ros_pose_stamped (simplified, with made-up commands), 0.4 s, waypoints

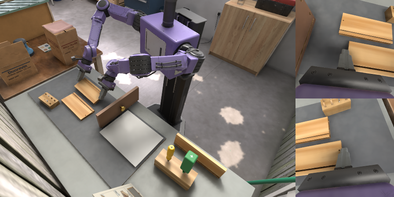R 548 -269 812, 60 14 -79, 24 -97 1, 0. L 486 -39 811, 59 17 -79, 26 -97 -1, 0. Base. Camera 677 723 1624, -39 -55 -74, -84 55 4
right_pose: {position: {x: 0.5480, y: -0.2690, z: 0.8124}, orientation: {x: -0.939, y: -0.115, z: -0.324, w: 0.034}}
right_gripper: {position: 0.0000}
left_pose: {position: {x: 0.4863, y: -0.0389, z: 0.8109}, orientation: {x: -0.938, y: -0.122, z: -0.321, w: 0.049}}
left_gripper: {position: 0.0000}
base: {forward: 0.0000, left: 0.0000, turn_left: 0.000}

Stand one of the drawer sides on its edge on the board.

right_pose: {position: {x: 0.5409, y: -0.2645, z: 0.8286}, orientation: {x: -0.980, y: -0.120, z: -0.155, w: 0.021}}
right_gripper: {position: 0.0002}
left_pose: {position: {x: 0.4826, y: -0.0443, z: 0.8280}, orientation: {x: -0.980, y: -0.126, z: -0.154, w: 0.018}}
left_gripper: {position: 0.0044}
